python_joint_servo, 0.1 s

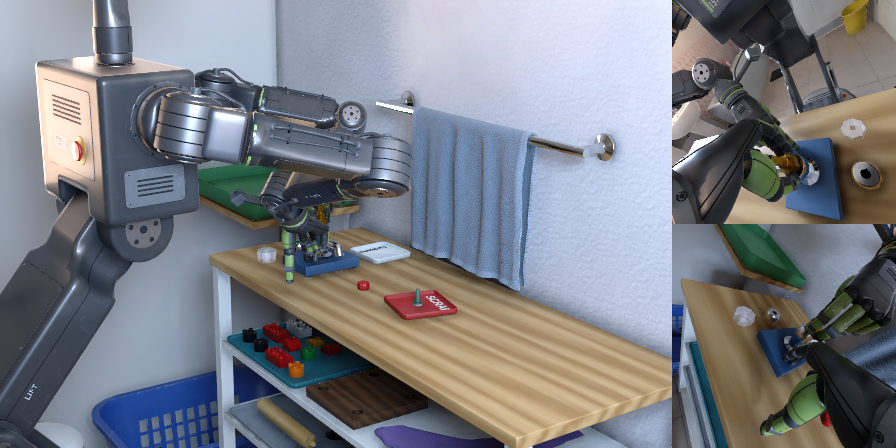R joints 76 27 -112 118 -160 60 -96, 398 8 33, 8 5 -100, 84 53 9, 93, tips 15 -7 124, 24 100 125, 7 102 125, -10 40 66, -22 39 60. L joints 83 11 -97 52 122 -96 -117, 484 63 103, 1 0 -100, 92 39 1, 32, tips 17 -21 124, 23 -69 125, 6 -67 125, -10 -43 57, -22 -42 52. Torso joints 383. Base. Camera -691 -1605 681, 57 78 -28, 81 -59 0
right.servo_j([1.330, 0.472, -1.947, 2.063, -2.788, 1.051, -1.675])
right.gripper.move(0.093)
right.move_thumb(0.015, -0.007, 0.124)
right.move_index(0.024, 0.100, 0.125)
right.move_middle(0.007, 0.102, 0.125)
right.move_ring(-0.010, 0.040, 0.066)
right.move_little(-0.022, 0.039, 0.060)
left.servo_j([1.457, 0.200, -1.693, 0.906, 2.137, -1.678, -2.046])
left.gripper.move(0.032)
left.move_thumb(0.017, -0.021, 0.124)
left.move_index(0.023, -0.069, 0.125)
left.move_middle(0.006, -0.067, 0.125)
left.move_ring(-0.010, -0.043, 0.057)
left.move_little(-0.022, -0.042, 0.052)
torso.move(0.383)
base.move(0.000, 0.000, 0.000)

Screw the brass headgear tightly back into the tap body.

right.servo_j([1.331, 0.461, -1.958, 2.032, -2.731, 1.031, -1.695])
right.gripper.move(0.092)
right.move_index(0.024, 0.101, 0.125)
right.move_middle(0.007, 0.098, 0.127)
right.move_ring(-0.010, 0.040, 0.065)
right.move_little(-0.021, 0.039, 0.060)
left.servo_j([1.456, 0.197, -1.693, 0.898, 2.138, -1.682, -2.047])
left.gripper.move(0.041)
left.move_thumb(0.015, -0.017, 0.124)
left.move_index(0.023, -0.073, 0.125)
left.move_middle(0.006, -0.073, 0.126)
left.move_ring(-0.010, -0.041, 0.064)
left.move_little(-0.021, -0.040, 0.058)
